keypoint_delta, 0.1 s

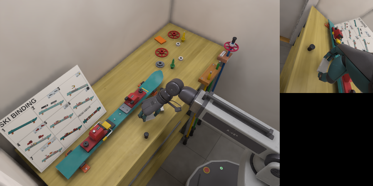R 48 959 594, -6 99 13, -92 0 -38, 48, tips 16 13 122, 24 76 123, 7 75 123, -8 29 67, -17 30 58. Base. Camera 1019, 0 79 61, 100 0 0

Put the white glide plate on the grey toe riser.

R483475505485501492508498518t500513498i499491499m500491498r500500496l500501499 B500500500
